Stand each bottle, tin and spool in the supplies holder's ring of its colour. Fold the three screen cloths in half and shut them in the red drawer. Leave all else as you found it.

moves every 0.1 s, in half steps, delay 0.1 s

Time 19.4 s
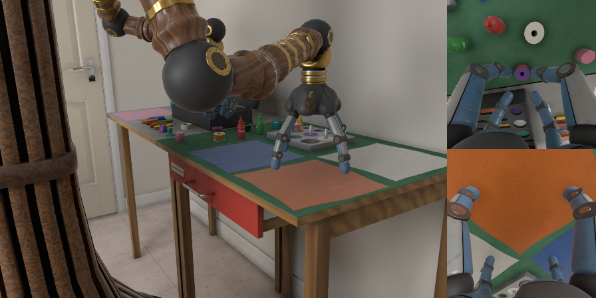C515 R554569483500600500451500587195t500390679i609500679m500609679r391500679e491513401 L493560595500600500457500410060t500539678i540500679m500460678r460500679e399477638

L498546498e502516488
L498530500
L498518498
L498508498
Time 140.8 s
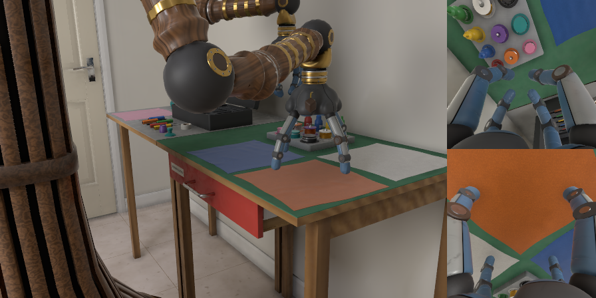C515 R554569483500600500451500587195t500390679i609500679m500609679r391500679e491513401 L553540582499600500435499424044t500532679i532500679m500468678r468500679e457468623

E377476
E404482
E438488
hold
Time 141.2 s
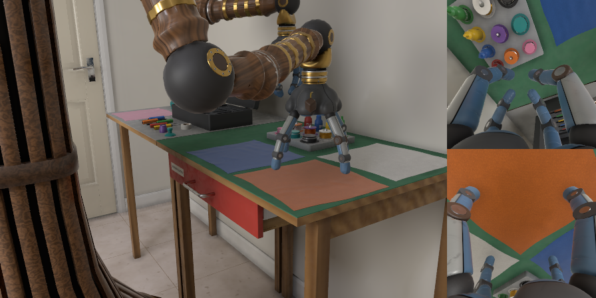C515 R554569483500600500451500587195t500390679i609500679m500609679r391500679e491513401 L553540582499600500435499424044t500532679i532500679m500468678r468500679e457468623

hold
hold
hold
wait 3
E509501
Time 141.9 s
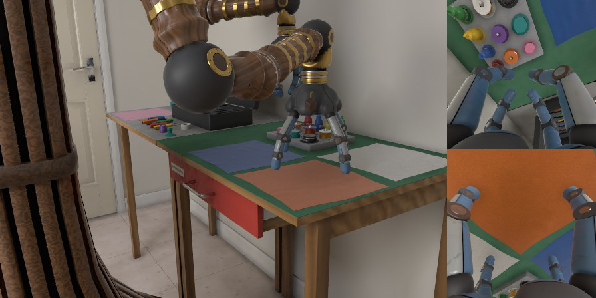C515 R554569483500600500451500587195t500390679i609500679m500609679r391500679e491513401 L553540582499600500435499424044t500532679i532500679m500468678r468500679e457468623

E528504
E555507
E585511
E613514
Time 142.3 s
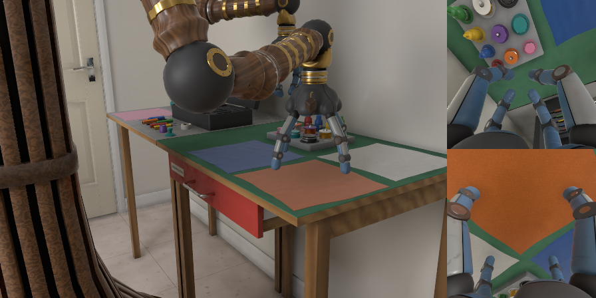C515 R554569483500600500451500587195t500390679i609500679m500609679r391500679e491513401 L553540582499600500435499424044t500532679i532500679m500468678r468500679e457468623

E636516
E652518
E661520
E662520
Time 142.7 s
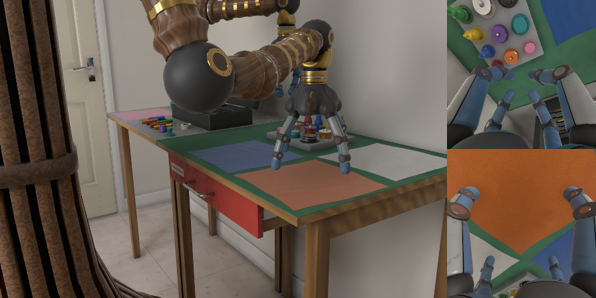C515 R554569483500600500451500587195t500390679i609500679m500609679r391500679e491513401 L553540582499600500435499424044t500532679i532500679m500468678r468500679e457468623

E656519
E643518
E623515
E597512
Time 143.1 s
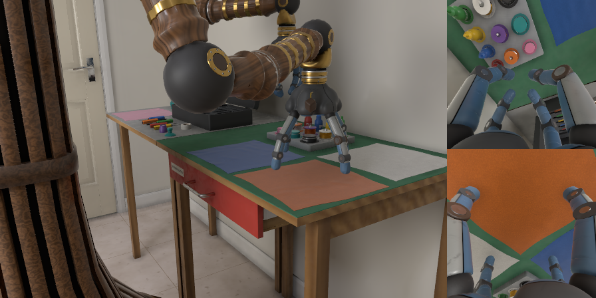C515 R554569483500600500451500587195t500390679i609500679m500609679r391500679e491513401 L553540582499600500435499424044t500532679i532500679m500468678r468500679e457468623

E566508
hold
hold
hold
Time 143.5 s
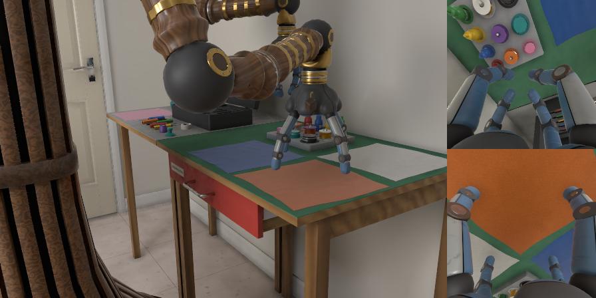C515 R554569483500600500451500587195t500390679i609500679m500609679r391500679e491513401 L553540582499600500435499424044t500532679i532500679m500468678r468500679e457468623

hold
hold
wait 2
B498499500
B491497500
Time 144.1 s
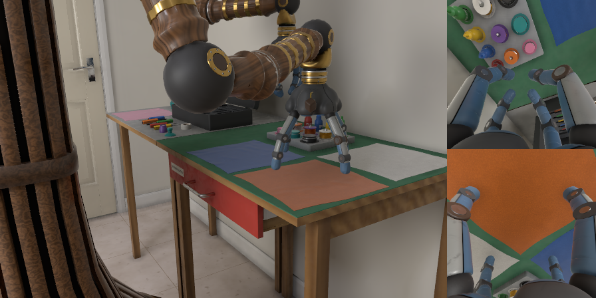C515 R554569483500600500451500587195t500390679i609500679m500609679r391500679e491513401 L553540582499600500435499424044t500532679i532500679m500468678r468500679e457468623

B479492500
B466488500
B456484500
B448481500
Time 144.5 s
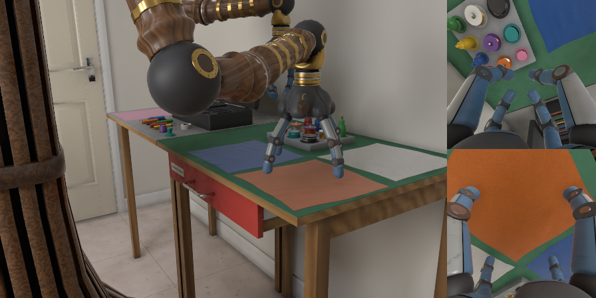C515 R547570475500600500451500587195t500390679i609500679m500609679r391500679e485513394 L545541574499600500435499424044t500532679i532500679m500468678r468500679e450468616

B444479500
B443479500
B445480500
B449482500
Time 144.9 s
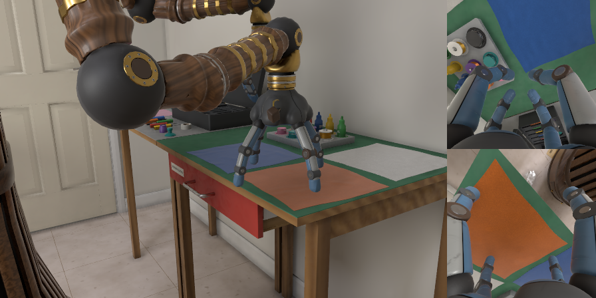C515 R529569454500600500451500587195t500390679i609500679m500609679r391500679e468513375 L528540553499600500435500424044t500532679i532500679m500468678r468500679e434468597

B456485500
B465488500
B476491499
B488494498
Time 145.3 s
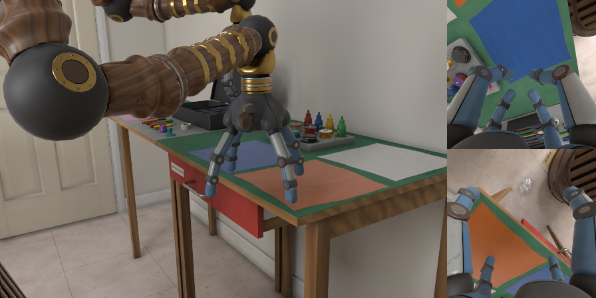C515 R516568442500600500451500587195t500390679i609500679m500609679r391500679e455513361 L513539540500600500435500424044t500532679i532500679m500468678r468500679e420467582

hold
B501497499
B500498500
B498498501
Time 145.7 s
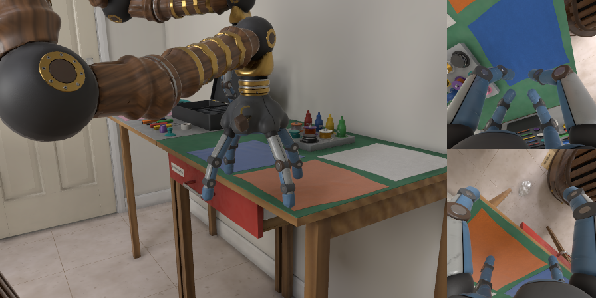C515 R516569439500600500451500587195t500390679i609500679m500609679r391500679e453513357 L514541538499600500435499424044t500532679i532500679m500468678r468500679e420467578

B496498500
B495498500
B495498500
B494498500
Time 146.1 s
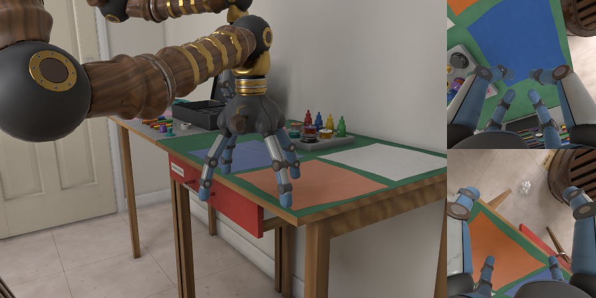C515 R514569437500600500451500587195t500390679i609500679m500609679r391500679e452512356 L512540536500600500435500424044t500532679i532500679m500468678r468500679e418467576

B494498500
B493498500
B492497500
B491497500
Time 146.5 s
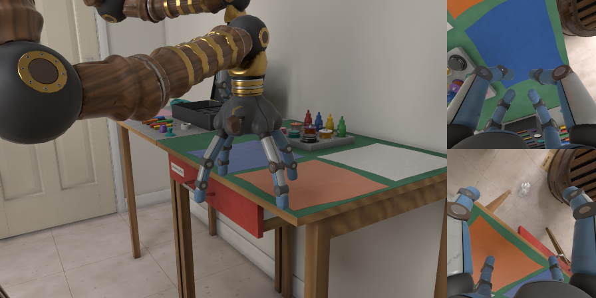C515 R512569435500600500451500587195t500390679i609500679m500609679r391500679e450512354 L510540534500600500435500424044t500532679i532500679m500468678r468500679e416467574

B491497500
B491496500
B491496500
B490497500
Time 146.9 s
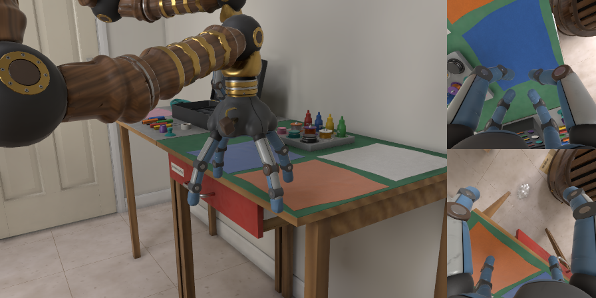C515 R509569432500600500451500587195t500390679i609500679m500609679r391500679e447512350 L508540531500600500435500424044t500532679i532500679m500468678r468500679e414467571

B490497500
B490496500
B490496500
B490497500
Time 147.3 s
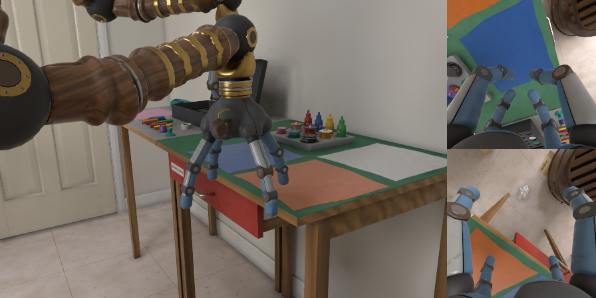C515 R506569428500600500451500587195t500390679i609500679m500609679r391500679e444512347 L504540527500600500435500424044t500532679i532500679m500468678r468500679e411467567

B490497500
B491497500
B491497500
B491497500
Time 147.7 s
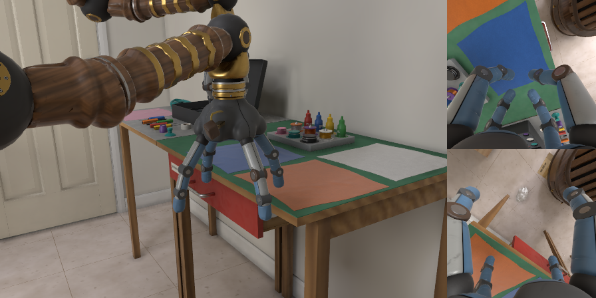C515 R503569425500600500451500587195t500390679i609500679m500609679r391500679e441512343 L501540524500600500435500424044t500532679i532500679m500468678r468500679e408467564

B491497500
B492497500
B493497500
B493497500
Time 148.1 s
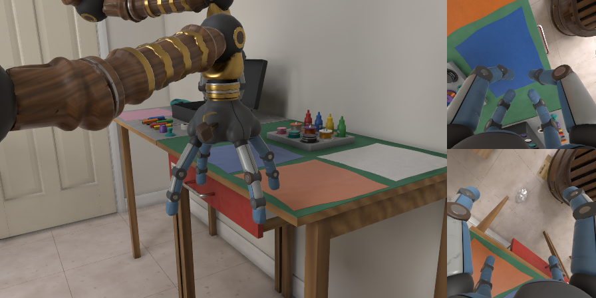C515 R500569422500600500451500587195t500390679i609500679m500609679r391500679e439512340 L499540521500600500435500424044t500532679i532500679m500468678r468500679e405467561

B494498500
B495499501
B495499501
B496499500
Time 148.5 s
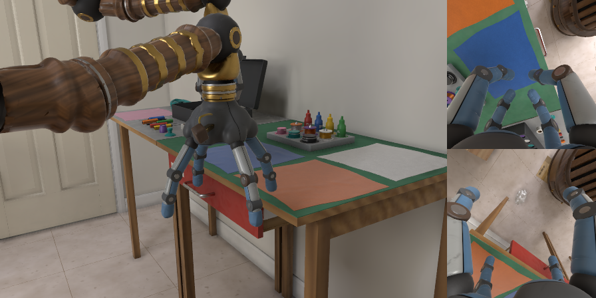C515 R499569420500600500451500587195t500390679i609500679m500609679r391500679e437512338 L497540519500600500435500424044t500532679i532500679m500468678r468500679e404467559

B497499500
hold
B499499500
hold
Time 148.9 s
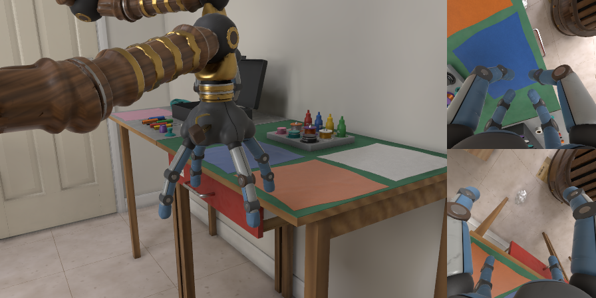C515 R498569419500600500451500587195t500390679i609500679m500609679r391500679e436512337 L496540518500600500435500424044t500532679i532500679m500468678r468500679e402467558

hold
hold
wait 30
Rt500504500i496500500m500496500r504500500
R500504503t500509500i491500500m500491500r509500500
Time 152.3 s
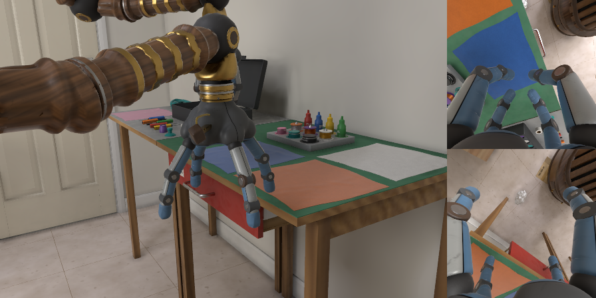C515 R498569419500600500451500587195t500391679i609500679m500609679r391500679e436512337 L496540518500600500435500424044t500532679i532500679m500468678r468500679e402467557

R497504506t500511500i489500500m500489500r511500500
R496504507t500510500i489500500m500489500r511500500
R495504509t500507500i489500500m500489500r511500500
R493504513t500505500i489500500m500489500r511500500
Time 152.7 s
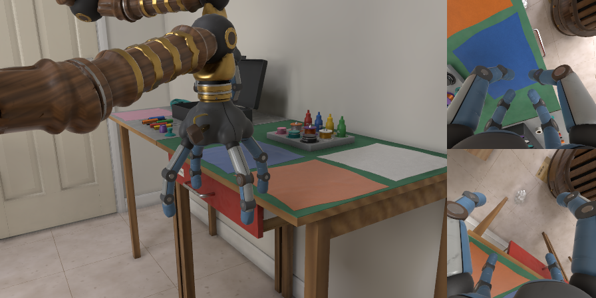C515 R497569420500600500451500587175t500403679i597500679m500597679r403500679e436513338 L496540518500600500435500424044t500532679i532500679m500468678r468500679e402467557

R491504516501498499500t500505500i489500500m500489500r511500500
R489504517501496496500t500506500i489500500m500489500r511500500
R487504520501494493500t500508500i489500500m500489500r511500500
R484506521501492490500t500508500i489500500m500489500r511500500
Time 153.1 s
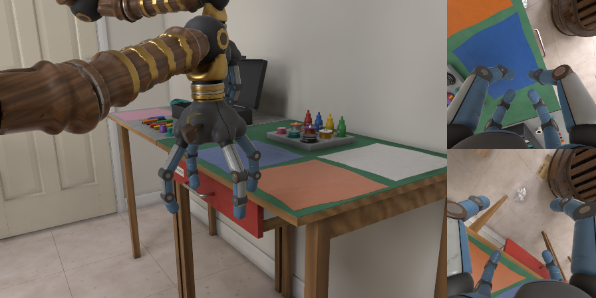C515 R495569424502600500450501586153t500410679i583500679m500583679r417500679e435513339 L496540518500600500435500424044t500532679i532500679m500468678r468500679e402467557

R483506522501492490500t500509500i489500500m500489500r511500500
R483504525502490489500t500509500i489500500m500489500r511500500
R481506526502490489500t500509500i488500500m500488500r512500500
R480506528502490489500t500509500i488500500m500488500r512500500
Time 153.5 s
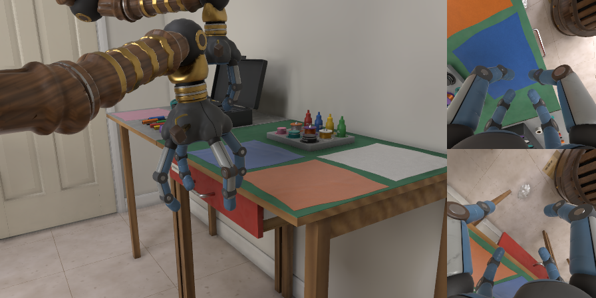C515 R491570430511599502443505582125t500423679i568500679m500568679r432500679e434513338 L496540518500600500435500424044t500532679i532500679m500468678r468500679e402467557

R479506529502490489500t500509500i488500500m500488500r512500500
R480504531502488486500t500511500i487500500m500487500r513500500
R477504531502488486500t500512500i487500500m500487500r513500500e488508508
R477506531504488487500t500512500i487500500m500487500r513500500e474514514
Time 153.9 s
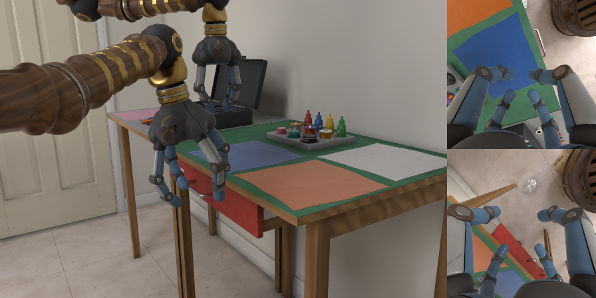C515 R486570437521598504437510577097t500436679i553500679m500553679r447500679e434513337 L496540518500600500435500424044t500532679i532500679m500468678r468500679e403467557

R479506529504488487500t500513500i487500500m500487500r513500500e478512512
R479506529502488486500t500513499i487500499m500487499r513500499e479512514
R479506529502490486500t500513499i494500499m500493499r507500499e475514515
R479506529502490486500t500513500i494500500m500494500r506500500e485508513
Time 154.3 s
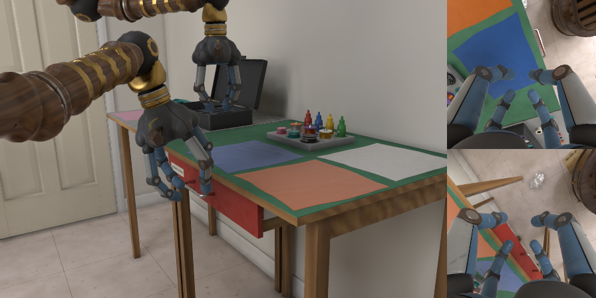C515 R481571444531595508432516572065t500452679i537500679m500537679r463500679e430515339 L496540518500600500435500424044t500532679i532500679m500468678r468500679e403467557

R477506531502488486500t500511500i496500500e496504510
R479506529502488486500t500501500i495500499m500495499r505500499e488508513
R479506529501488487500t500508496i485500494m500485494r515500494e477512517
R480506531504488487500t500502500i499500500m500499500r501500500e484508515
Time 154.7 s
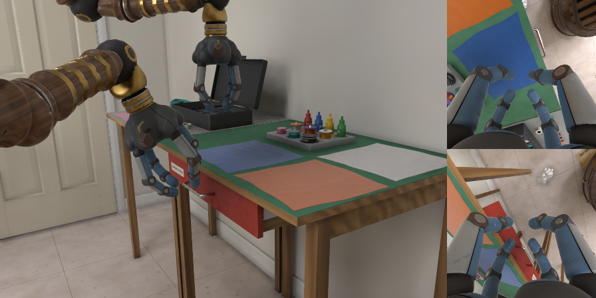C515 R476571451540591512428523566050t500462679i532500678m500532678r468500678e427517340 L496540518499600500435500424044t500532679i532500679m500468678r468500679e403467557

R482508532504488487500t500506499i494500498m500494498r506500498
R480510531502488486500t500509497i489500495m500489495r511500495e488508516
R480508531502490486500t500500501i505500502m500505502r495500502e477512519
R483508530502490486500e482510519
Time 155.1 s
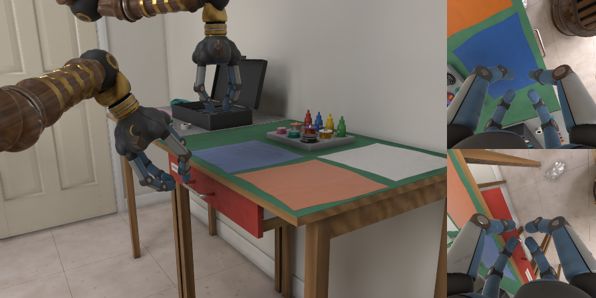C515 R472572458548586517425530559029t500472676i521500674m500521674r479500674e424518342 L496540518500600500435500424044t500532679i532500679m500468678r468500679e403467557

R484508532502488486500
R484510532504488487500
R484512532504488487500m500502500e487508518
R484510532502488486500i501500500r499500500e474512520
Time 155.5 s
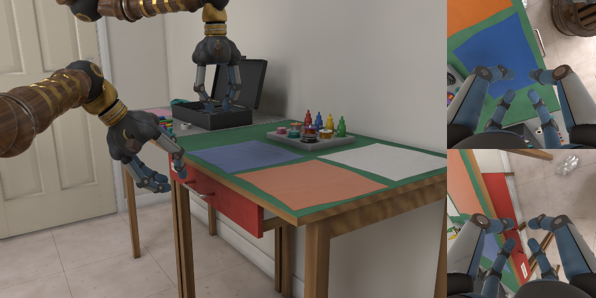C515 R468573466555580523424537553045t500467679i532500679m500532679r468500679e422519345 L496540518500600500435500424044t500532679i532500679m500468678r468500679e403467557

R484510532502488486500
R486510533502488486500
R487510535502488486500
R487512532504488487500e483508522
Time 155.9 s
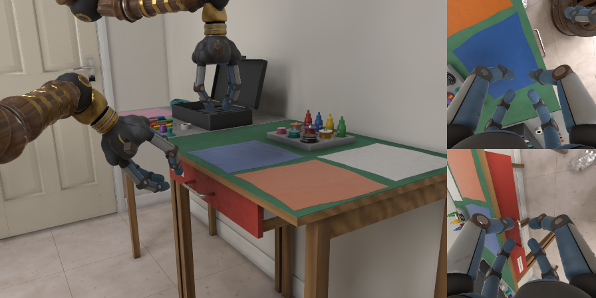C515 R465575474562573529424545547046t500467679i533500679m500533679r467500679e419521348 L496540518500600500435500424044t500532679i532500679m500468678r468500679e403467557

R489514533504488487500e474508520
R489514533502488486500
R491514533502490489500
R494516533501494493500
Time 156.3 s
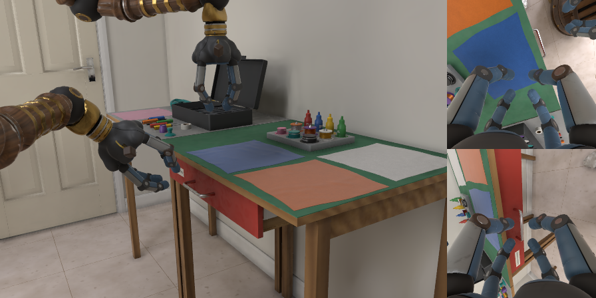C515 R462577482566566535425553541046t500467679i533500679m500533679r467500679e416522352 L496540518500600500435500424044t500532679i532500679m500468678r468500679e403467557

R498518531501496496500
R501518531
R505520527
R507522525
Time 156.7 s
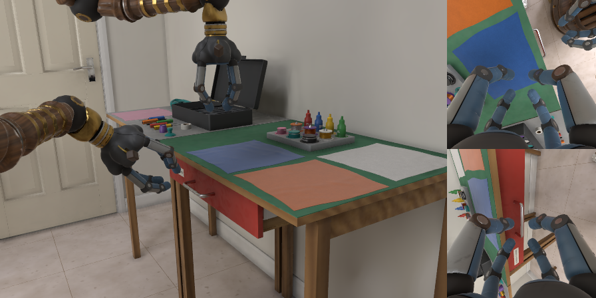C515 R462580489567564537426555539046t500467679i533500679m500533679r467500679e414524358 L496540518500600500435500424044t500532679i532500679m500468678r468500679e403467557

R511522521
R514520518
R515520514
R513518512
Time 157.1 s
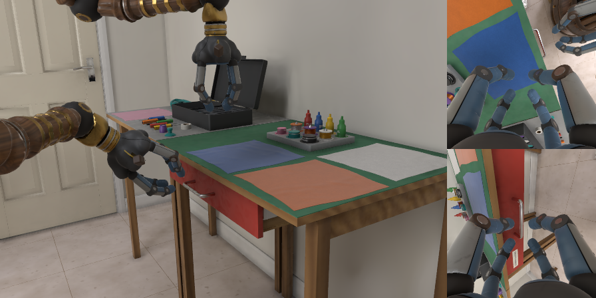C515 R464585493567564537426555539046t500467679i533500679m500533679r467500679e411525363 L496540518500600500435500424044t500532679i532500679m500468678r468500679e403467557

R512518508
R512514505
R512512505
R510510504
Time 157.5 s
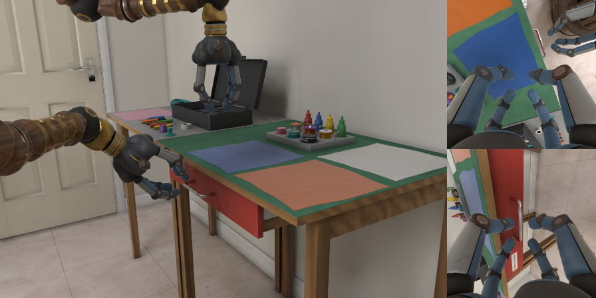C515 R466587495567564537426555539046t500467679i533500679m500533679r467500679e410525366 L496540518500600500435500424044t500532679i532500679m500468678r468500679e403467557

R507508501
R506506500
hold
hold
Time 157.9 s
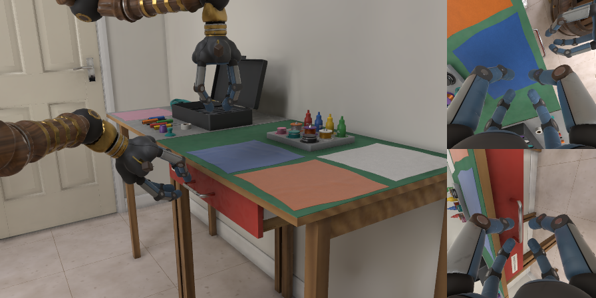C515 R467589496567564537426554539046t500467679i533500679m500533679r467500679e409525367 L496540518500600500435500424044t500532679i532500679m500468678r468500679e403467557

hold
hold
hold
R503504500
hold
R504504498
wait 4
R504504501
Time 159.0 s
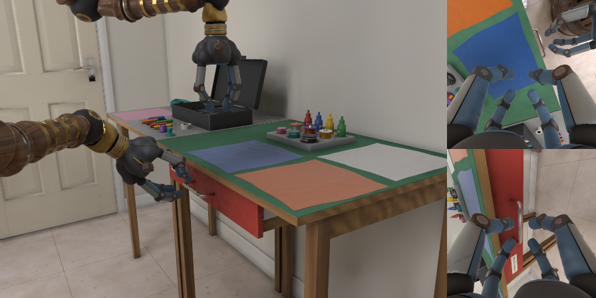C515 R468589496567564537426554539046t500467679i533500679m500533679r467500679e409525367 L496540518500600500435500424044t500532679i532500679m500468678r468500679e403467557

R506506503
R507508504
R507508504
R510508504
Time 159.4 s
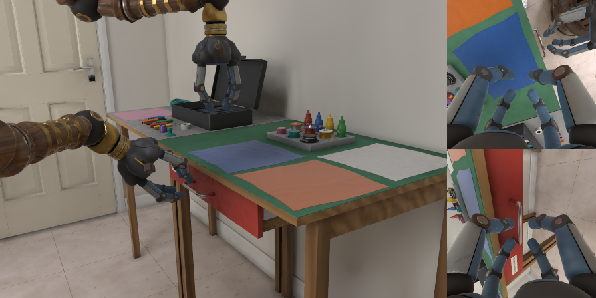C515 R468590496567564537426555539046t500467679i533500679m500533679r467500679e409526368 L496540518500600500435500424044t500532679i532500679m500468678r468500679e403467557

R510510504
R510510504
R509508505
R509508505
